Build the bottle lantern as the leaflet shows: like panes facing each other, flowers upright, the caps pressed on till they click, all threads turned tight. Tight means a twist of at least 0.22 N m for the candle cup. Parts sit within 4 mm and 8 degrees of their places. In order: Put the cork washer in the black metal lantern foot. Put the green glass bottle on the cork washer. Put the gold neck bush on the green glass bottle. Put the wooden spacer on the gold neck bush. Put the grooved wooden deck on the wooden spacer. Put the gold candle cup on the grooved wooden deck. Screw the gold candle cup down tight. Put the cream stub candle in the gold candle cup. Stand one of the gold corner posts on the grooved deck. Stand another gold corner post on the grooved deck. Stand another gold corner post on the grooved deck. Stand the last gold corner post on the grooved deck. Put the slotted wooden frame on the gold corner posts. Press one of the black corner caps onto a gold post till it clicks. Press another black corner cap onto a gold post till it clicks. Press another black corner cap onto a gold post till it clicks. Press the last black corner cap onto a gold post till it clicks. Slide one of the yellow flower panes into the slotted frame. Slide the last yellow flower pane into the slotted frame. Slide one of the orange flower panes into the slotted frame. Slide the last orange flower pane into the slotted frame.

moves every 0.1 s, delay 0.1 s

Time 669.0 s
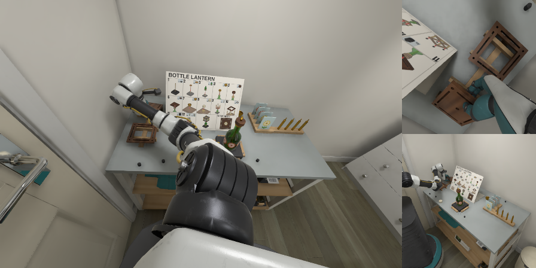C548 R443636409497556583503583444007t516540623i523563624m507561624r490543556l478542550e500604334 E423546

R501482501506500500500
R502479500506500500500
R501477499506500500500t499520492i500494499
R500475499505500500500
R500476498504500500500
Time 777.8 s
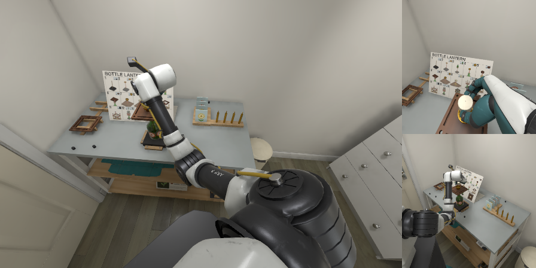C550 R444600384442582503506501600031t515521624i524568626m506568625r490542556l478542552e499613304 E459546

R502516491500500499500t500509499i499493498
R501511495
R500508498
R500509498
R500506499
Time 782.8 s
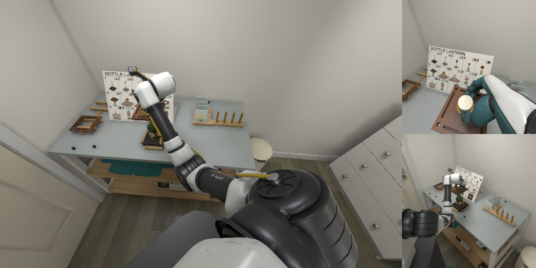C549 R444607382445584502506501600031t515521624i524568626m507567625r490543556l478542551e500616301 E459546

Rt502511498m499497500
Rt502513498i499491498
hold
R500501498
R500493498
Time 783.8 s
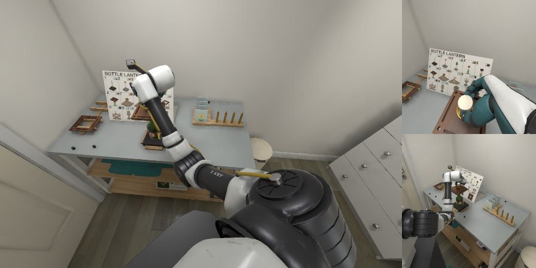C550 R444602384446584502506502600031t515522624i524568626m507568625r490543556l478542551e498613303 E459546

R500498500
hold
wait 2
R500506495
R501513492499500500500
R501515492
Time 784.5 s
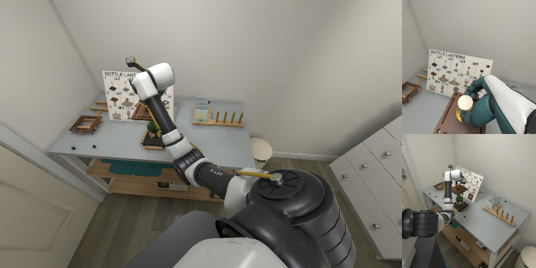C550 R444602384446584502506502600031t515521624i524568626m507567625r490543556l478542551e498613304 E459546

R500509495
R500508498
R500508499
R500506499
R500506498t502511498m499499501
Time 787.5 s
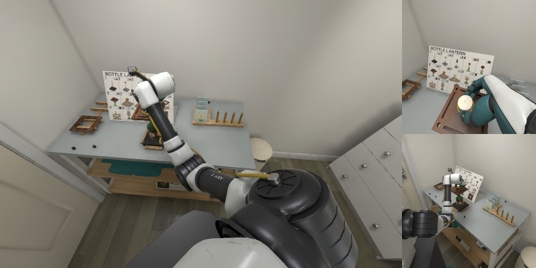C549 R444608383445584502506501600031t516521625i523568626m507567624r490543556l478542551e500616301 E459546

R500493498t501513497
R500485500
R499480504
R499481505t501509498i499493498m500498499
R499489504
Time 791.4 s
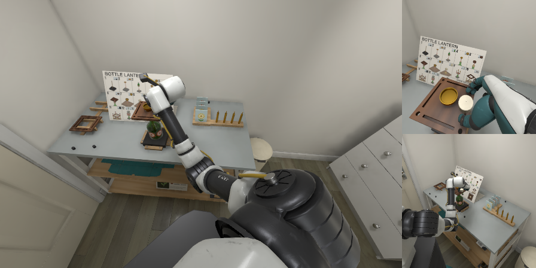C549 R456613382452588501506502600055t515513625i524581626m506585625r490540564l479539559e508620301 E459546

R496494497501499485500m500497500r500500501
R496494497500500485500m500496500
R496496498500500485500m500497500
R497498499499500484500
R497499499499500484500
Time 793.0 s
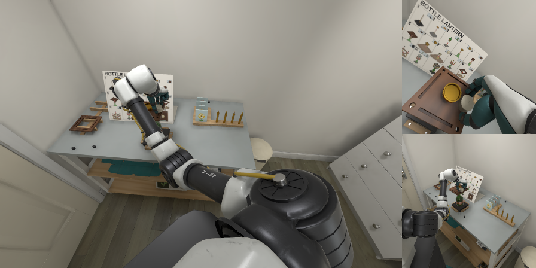C550 R455612381500600500505500600044t515517625i524576626m506577626r490540566l479539559e489608300 E459546

Rt500504500i500495500m500494500
Rt500504500i500494500m500494500
Rt500504500i500494500m500494500
Rt500505500i500494500m500494500
Rt500503499i500499499m500499499
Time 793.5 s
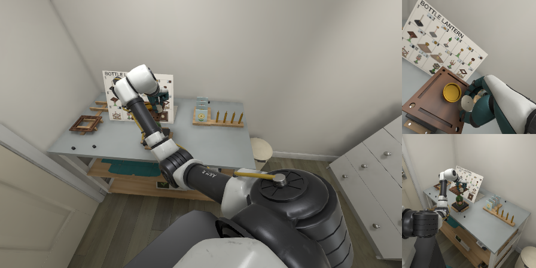C550 R455612381500600500505500600033t515521625i524569626m506568626r490540566l479539559e489608300 E459546

Rt500508498i500498499m500498498r500500499l500500499
Rt501513497i499496499m500496498r500500497l501500497
Ri499495499m500495498
R500493499i499493499m500494498r500500497l501501497
R500484499r500500497l501500497
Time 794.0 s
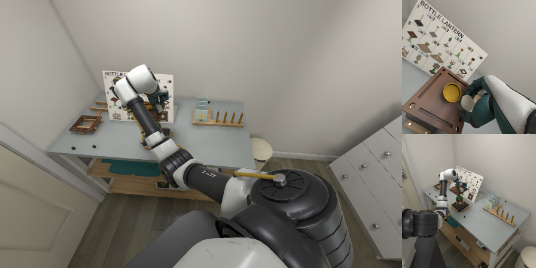C550 R455612381500600500505500600031t515523624i524569626m506569625r490540563l479539557e489608300 E459546

R495476500l500500498
R485472501r500500497l500500498
R478476502
R475482503r500501497l500501498
R480490503
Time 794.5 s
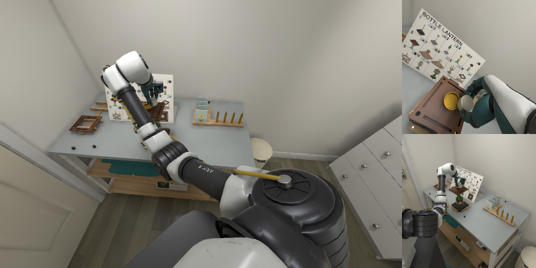C550 R449602382500600500505500600031t515522624i524569626m506568625r490540559l479540553e484601303 E459546

R488494501
R496497500r500501499l500501499
hold
hold
Rr499501499l500501499
hold
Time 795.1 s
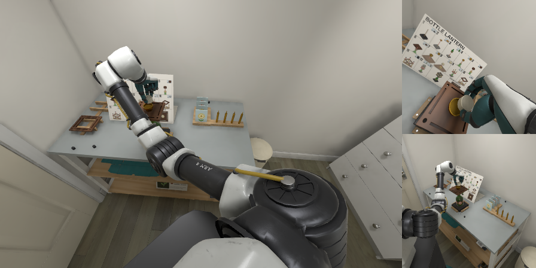C550 R445601383500600500505500600031t515522624i524569626m506568625r490541557l478541552e481596303 E459546

R499499498
R497505496500500502500
R494511494499500504500
R494513494499500504500
R497510496
R499509498
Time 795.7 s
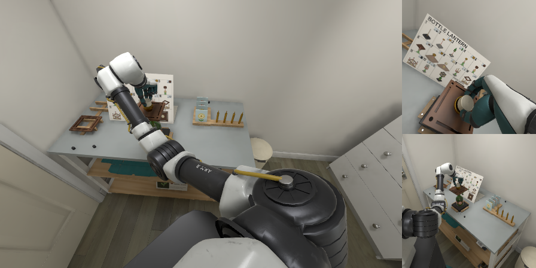C550 R443605382496600499505501600031t515522624i524569626m506568625r490542556l478542551e481599302 E459546

R500508499
R500506499
hold
hold
Rt501509499i499495499m500496500r500501500
Rt500503500i500498500m500499500
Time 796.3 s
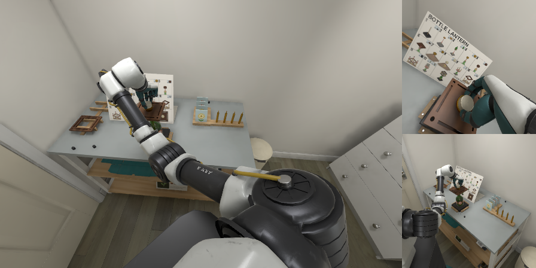C549 R443608382496600499505501600031t515522624i524569626m506568625r490542556l478542551e482601301 E459546

Rt500499500i500501500m500501500r500499500
Rt500497500i500503500m500504500r500499500
Rt500496500i500505500m500506500
Rt500495500i500508500m500509501r500499504l501498504
Rt500498500i500505500m500509501l500499503
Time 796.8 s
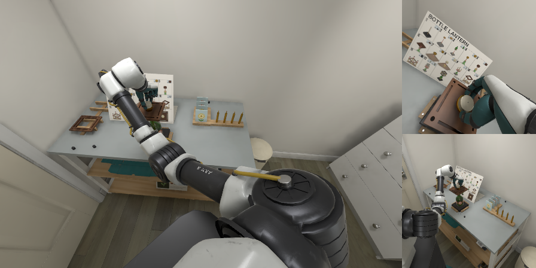C549 R443608382496600499505501600035t515519624i524571626m506569624r490542556l478542551e482601301 E459546

Rm501508501r500499507l501498506
R500497499t500501500m500501500l500499503
R500491498r500500504l500500503
R500484498m500498500r500500502l500500502
R500479499r500500502l501499502
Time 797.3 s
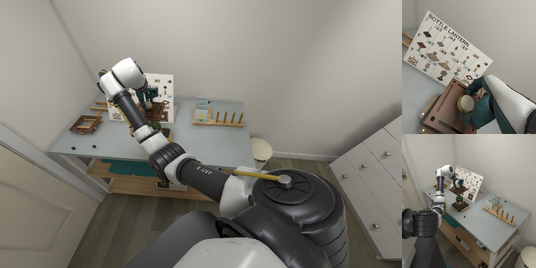C550 R443608382496600499505501600045t515517625i524577626m506578625r490540564l478540557e482601301 E459546

R500480499l501499502
R500485499
R500491499
hold
hold
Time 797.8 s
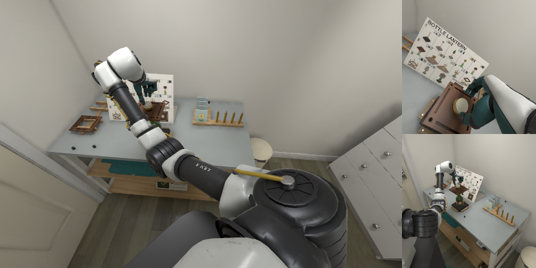C550 R443601382496600499505501600044t515517625i524577626m506577625r490540566l479539559e481597303 E459546

R500497498
hold
hold
hold
R514497504500497500500t500505500i500493499m500495500
R529495509500493500500
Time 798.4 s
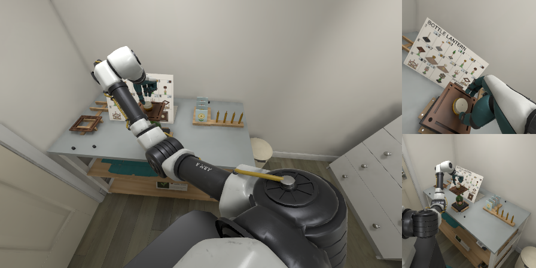C550 R443601382496600499505501600044t515517625i524577626m506577625r490540566l479539559e481597303 E459546

R545496516501490499500t500505500i500494500m500495500
R552498518501488499500t500504500i500497500m500495500
R556503520501487499500t500506499m500497500
R555507519500486500500t502523493i499489497m500489496r500500498l500501498
R554512519500487500500t500507498i500496499m500496499r500500499l501500500
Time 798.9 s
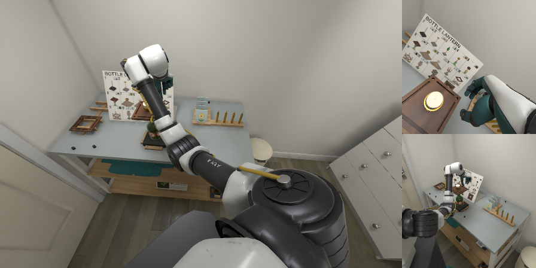C550 R463600390497600499489500599029t515524624i524569625m506569625r490540566l479539559e496603312 E459546

R553514518501487499500t499495502i500502501m500502501r500500501l500500501
R553517518501487499500t499488504
R551519517501487499500r500500501
R551522518500488500500
R550524518500488500500t500499500
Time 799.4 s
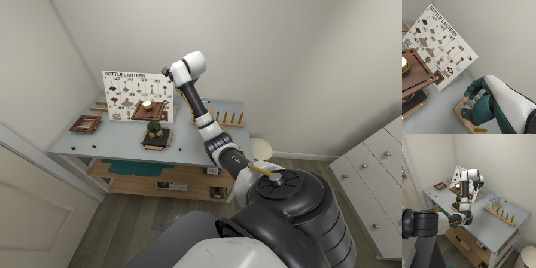C550 R488609400498600499468500595026t515526625i523568626m506568625r490540566l478539560e527608320 E459546

R549526517500488500500
R548527516501488500500
R548529516501488500500
R547529516501489500500
R547530516501489499500
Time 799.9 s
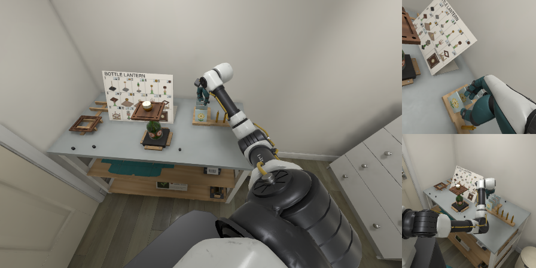C550 R511622409499600499449500586027t515526625i523568626m506568625r490540566l478539560e556603321 E459546

R546529516501489499500
R541526515501490500500
R534521511501492500500
R521512506500495500500
R510504502
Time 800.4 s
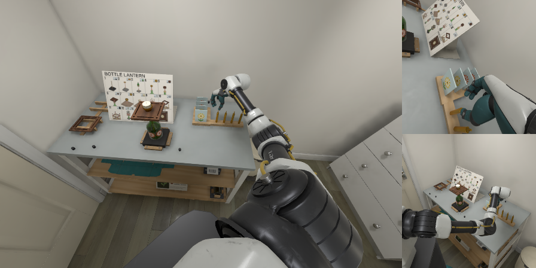C550 R530635416499600500436500577027t515526625i523568626m506568625r490540566l478539560e565597321 E459546

R502499499
R500499498
hold
hold
hold
R499508498501499500500
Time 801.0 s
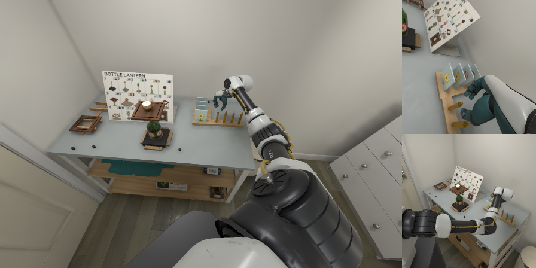C550 R534638418500600500434500575027t515526625i523568626m506568625r490540566l478539560e565596322 E459546

R499519497
R499529497
R500530498
R500528498
R500524498
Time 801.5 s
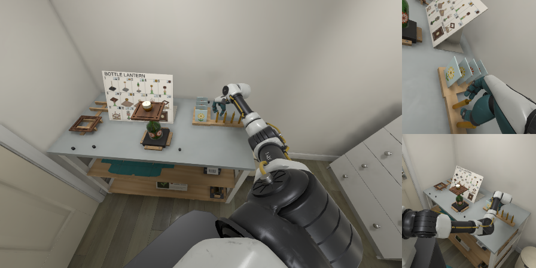C550 R534648418500600500433500574027t515526625i523568626m506568625r490540566l478539560e562600321 E459546

R500516498
R499507498
R500501498
R500498498
hold
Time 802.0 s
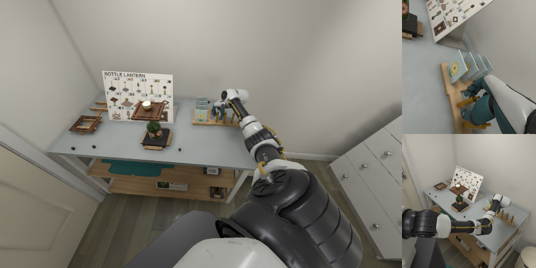C550 R534656417500600500433499574027t515526625i523568626m506568625r490540566l478539560e559602321 E459546

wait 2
Rt500506500i500494500m500495500
hold
Rt500506500i500494500m500495500
Rt500505500i500494500m500495500
Rt500505500i500494500m500495500
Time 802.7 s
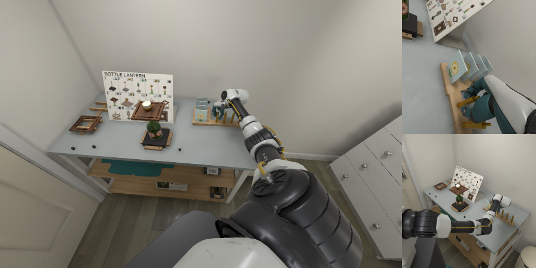C550 R534656417500600500433499574016t515532625i524562626m506563625r490540566l478539560e559602321 E459546

Rt500505500i500494500m500495500
Rt500505500i500493500m500495500
Rt500500499i500499499m500495500
Rt500504498i499496498m500499499
Rt501509497i499495498m500498498r500500498l501500498
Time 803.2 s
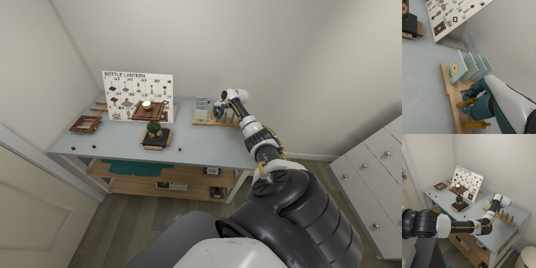C550 R534655418500600500433499574008t515534625i524556626m506557626r490540566l478539560e559602321 E459546

R500496498i499496499m500499499r500500497
R499487498t501508498r500500497l501500497
R498477497i499495498r500500497
R489466492500499499500r500500497l500500498
R478459486500498500500
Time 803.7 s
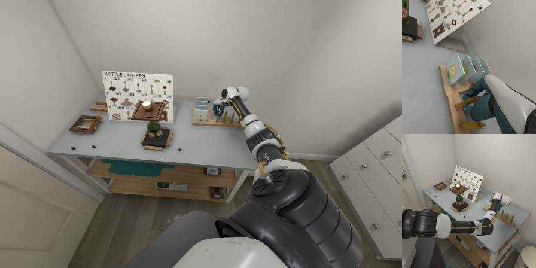C550 R534651417500600500433500574006t515536624i524556626m506558626r490540563l479539557e561601321 E459546

R468455482500497500500m500497499r500501498l500501498
R465455480500497500500t501508498m500496498r500501498
R463455479r500501498l500501498
R463455479500498500500t502509498r500501498l500501498
R463455479500497500500
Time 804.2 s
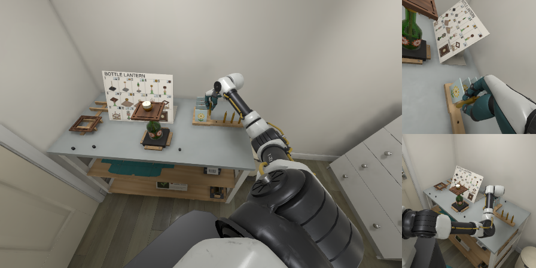C550 R518630409500600501430500572006t515536625i524556626m507557625r490541559l478540554e565600319 E459546

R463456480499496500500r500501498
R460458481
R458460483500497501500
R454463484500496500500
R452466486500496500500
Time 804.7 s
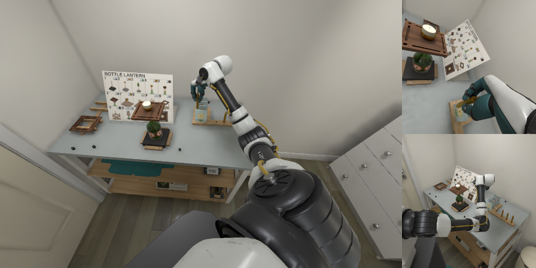C550 R502613401500600500427500569005t516536625i525556626m507557625r490542557l478541553e554601323 E459546

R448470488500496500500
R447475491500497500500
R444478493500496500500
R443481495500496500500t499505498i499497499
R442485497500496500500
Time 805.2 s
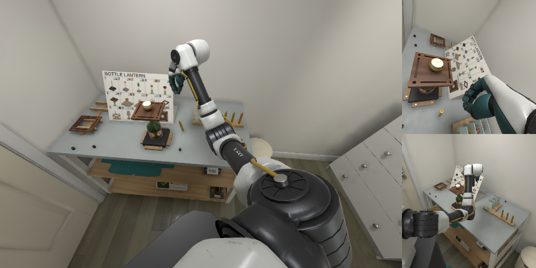C550 R478600396500600500423500564000t517542623i524553625m506554624r490542557l478541553e524600325 E459546

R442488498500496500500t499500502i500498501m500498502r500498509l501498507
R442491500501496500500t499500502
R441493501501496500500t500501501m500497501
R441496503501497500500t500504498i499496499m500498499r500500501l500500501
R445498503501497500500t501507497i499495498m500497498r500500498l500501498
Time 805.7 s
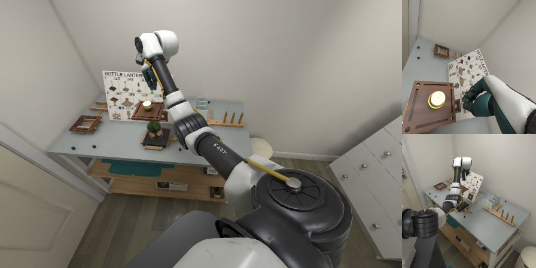C550 R450595396500600500419500558000t515541625i524552626m506552626r490540566l479539559e498589322 E459546

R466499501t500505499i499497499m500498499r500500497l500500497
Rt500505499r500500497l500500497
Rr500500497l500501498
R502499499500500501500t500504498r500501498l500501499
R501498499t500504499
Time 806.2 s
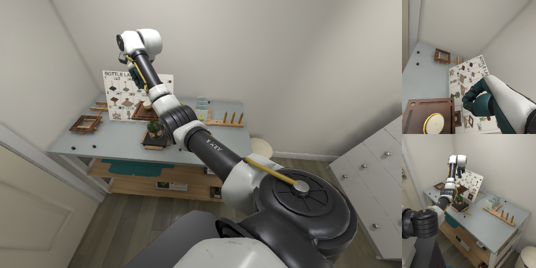C550 R436595397500600501417500556000t515542625i524551626m507552625r490540562l478540556e489580321 E459546

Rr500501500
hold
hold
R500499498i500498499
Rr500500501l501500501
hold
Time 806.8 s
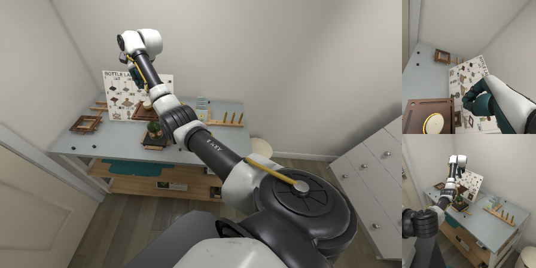C550 R436595397500600500417500556000t515542625i524551626m507552625r490541562l478540556e489580321 E459546

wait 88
Rt500503499i499499500
Rt500494501i502510502m499496497
Rt500477503i499530503m498487479r499499501
Rt498458501i497540501m499487461r499500502l500499501
Rt500455498i493540497m501497457l500500502
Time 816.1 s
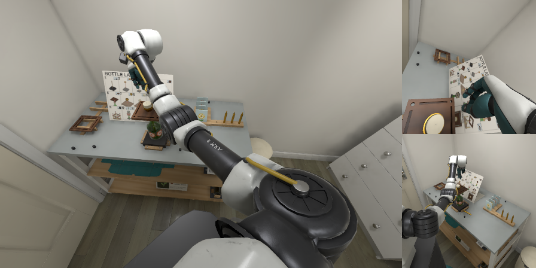C550 R436595397500600500417500556012t515529627i525571629m505541611r490541563l479540557e489580321 E459546

Rt500467495i492527495m501504474r500500502l500499502
Rt501483496i494514496
Rm500502497l500499501
Rm500501497r500500501
hold
R504500498501501499500t500514501i499491501
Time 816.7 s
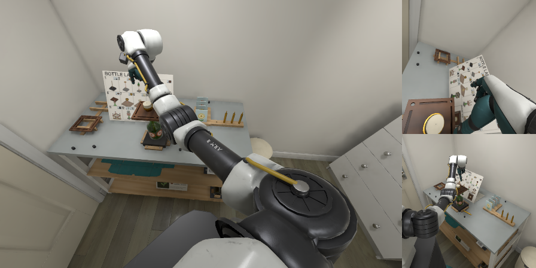C550 R436595397500600500417500556071t515488623i516605624m506543576r490541565l479539559e489580321 E459546

R515508497502505498500t500517502i499489502
R527517496504509496500t500515501i500486501
R539525495506513494500t500511500i500488500
R545527494507515493500t500511500i500489500
R548529494507516493500t500512500i500489500
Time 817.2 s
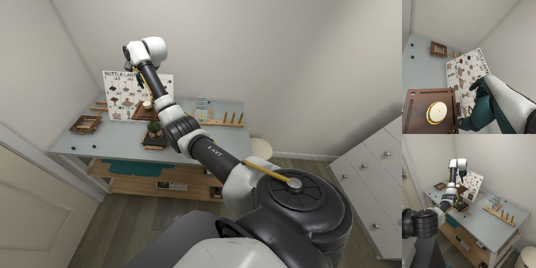C550 R444601396505600505423500564045t515506625i515589626m506543574r490541566l478539559e493591318 E459546

R546529493507515493500t500511500i500488500
R545532491506515492500t500509500i500488500
R543534489506514492500t500508500
R540536488506514493500t500502500i500494500
R536540485506513493500t500503500i500496500
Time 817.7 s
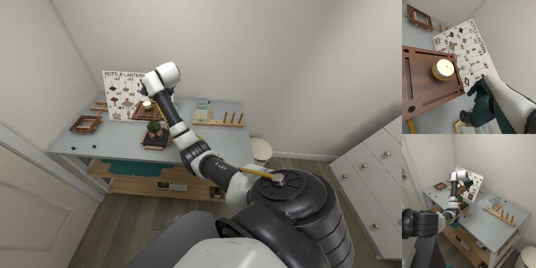C550 R467616394518597513442500581021t515522625i515572626m506543574r490541566l478539559e504611310 E459546

R531543482506512492500t501509498i501489498r500500499
R525545478506511492500t500502500i500498500r500499500
R520546475506511492500
R514547473506511491500r500500501
R507548472505511490500t500499500
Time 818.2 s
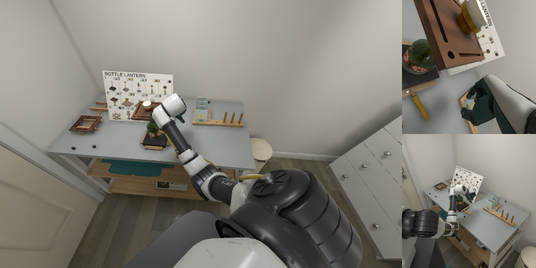C550 R482638386533593518459497591013t515526624i515567625m506543574r490540566l478539559e514626294 E459546

R498549473504511489500
R486547478502512487500
R478541485501512486500
R475528495500511488500
R479515501499509491500
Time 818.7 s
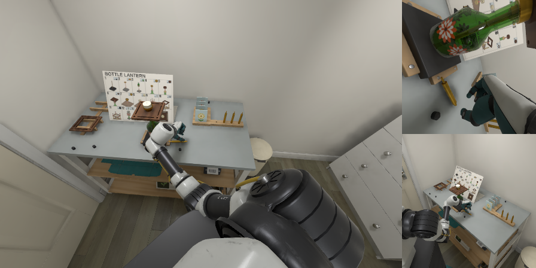C549 R480660375553584514477498597015t515526624i515568626m506543574r490540566l478539559e507630281 E459546

R488506503499505495500
R495501500500502498500
R500499499
hold
hold
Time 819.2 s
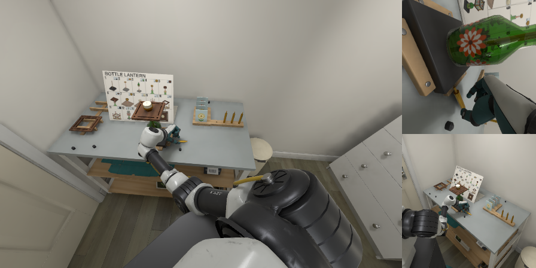C549 R475665375561579509485500599015t515526624i515568626m506543574r490540566l478539559e499625284 E459546

hold
hold
R502500500499500504500
R504503501499500508500
R505509502499500508500
R503513501499500506500
